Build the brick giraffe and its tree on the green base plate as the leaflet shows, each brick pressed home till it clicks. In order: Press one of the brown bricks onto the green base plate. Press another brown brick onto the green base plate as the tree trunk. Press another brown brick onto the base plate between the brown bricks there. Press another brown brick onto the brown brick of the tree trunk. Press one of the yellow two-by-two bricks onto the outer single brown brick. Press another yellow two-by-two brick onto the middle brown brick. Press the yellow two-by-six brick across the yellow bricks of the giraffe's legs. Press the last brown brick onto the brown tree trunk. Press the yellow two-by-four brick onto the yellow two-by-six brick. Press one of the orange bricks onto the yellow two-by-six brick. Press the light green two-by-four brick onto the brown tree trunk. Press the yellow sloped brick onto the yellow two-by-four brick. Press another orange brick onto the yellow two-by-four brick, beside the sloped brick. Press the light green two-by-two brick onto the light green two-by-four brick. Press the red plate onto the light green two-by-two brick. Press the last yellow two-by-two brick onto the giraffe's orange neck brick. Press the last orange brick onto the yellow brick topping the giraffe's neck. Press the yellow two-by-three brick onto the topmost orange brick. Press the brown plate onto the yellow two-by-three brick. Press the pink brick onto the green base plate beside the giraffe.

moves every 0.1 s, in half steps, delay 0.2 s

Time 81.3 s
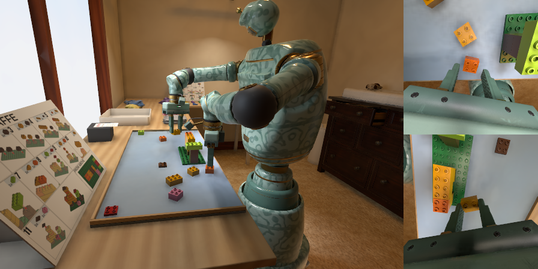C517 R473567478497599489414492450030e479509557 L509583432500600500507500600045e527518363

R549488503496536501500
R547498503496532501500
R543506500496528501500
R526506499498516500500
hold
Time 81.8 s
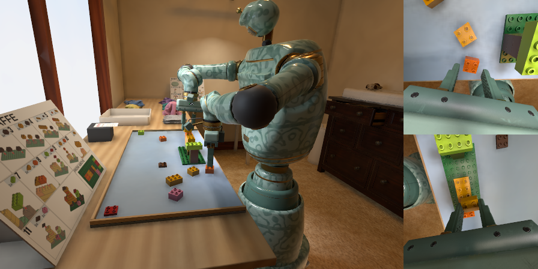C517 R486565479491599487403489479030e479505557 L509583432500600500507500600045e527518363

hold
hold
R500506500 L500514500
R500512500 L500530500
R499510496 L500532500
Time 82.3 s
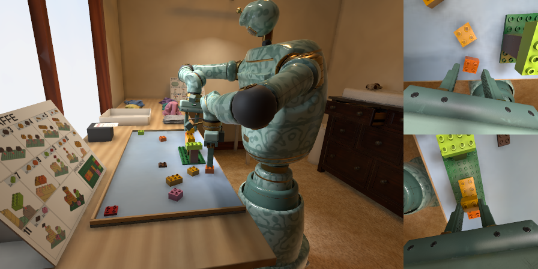C517 R487566479491599487402489481030e479505557 L509585432500600500507500600045e527519363

R497504494 L502524500
R497502494 L502514500
R497502494502500498500 L502508500500500500460
R498502498513500491500 L500502500500500500460
R500506500524500485500 L500500500500500500460
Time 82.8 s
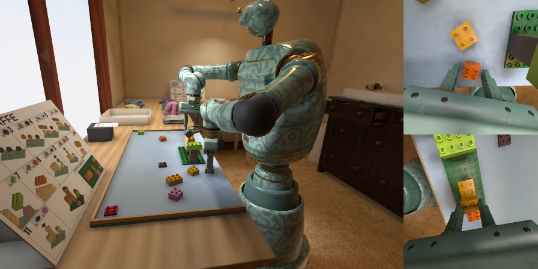C517 R487568478492599488402490481030e479506555 L509591432500600500507500600045e528522363

R502508500518500488500 L500500500500500500490
R502512502 L500500500500500500490
R502516502 L500498502500500500490
R502516502
hold
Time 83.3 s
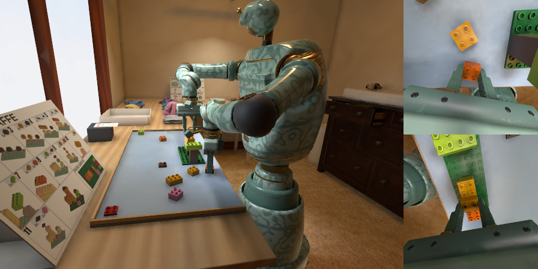C517 R486569478499600499402499480030e477504549 L509591432500600500507500600030e528522363

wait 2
R500508502
R500502502500500500518
hold
R500500500
hold
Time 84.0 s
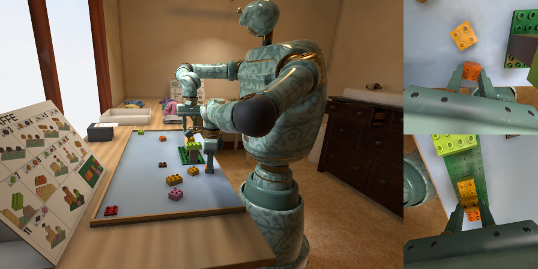C517 R486569478499600499402499480048e477504549 L509591432500600500507500600030e528523363

hold
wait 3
R502498502
hold
R502498500
hold
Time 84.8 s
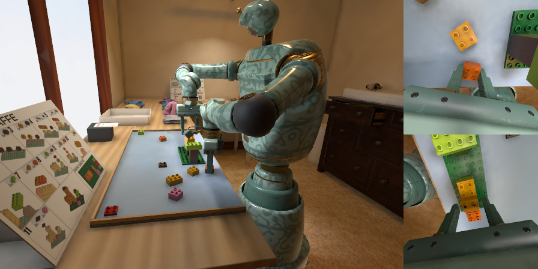C517 R487569478499600499402499480048e477504549 L509591432500600500507500600030e528522363

hold
hold
R493470507 L500472500500508502500
R479442520 L498444502502518502500
R457448541 L499438504502526502500
R436470557 L498442509502532502500
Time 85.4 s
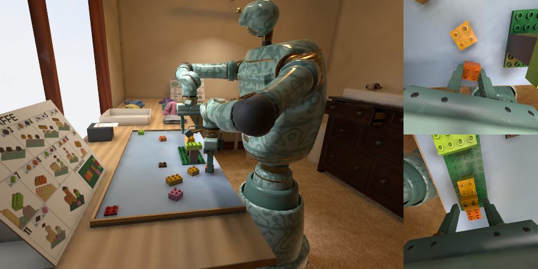C517 R485564479499600499402499480048e478499552 L509586432499600500511500599030e527519363

R425494565502502500500 L494446511502536502500
R425512567 L492448514504536501500
R426522569 L490450520504536501500
R425526567 L485454529504536501500
R425528567 L479468539504536499500
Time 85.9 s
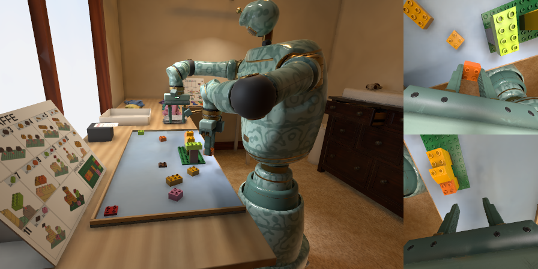C517 R467561495500600499402500481048e482501568 L507571435498600504542497591030e525511363

R423526568 L476482545504536499500
R423526568 L475490548504536501500
R425526565 L473492548504536501500
R425524565500502502500 L473494548504536501500
R425526565 L473496550506534501500
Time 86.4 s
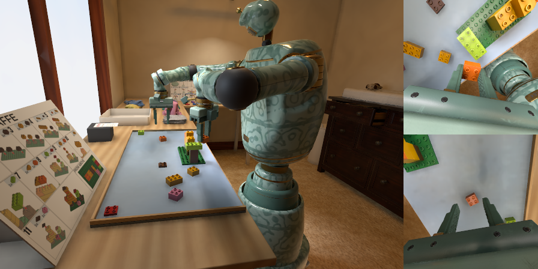C517 R448567512500600500402500481048e485506574 L502565445500600507568494573030e517509370

R425526565 L475496550506534499500
R427526565 L475496548504536499500
R427528563 L473498548504536499500
R432530558 L475500548506534499500
R444530546 L478510543504532499500
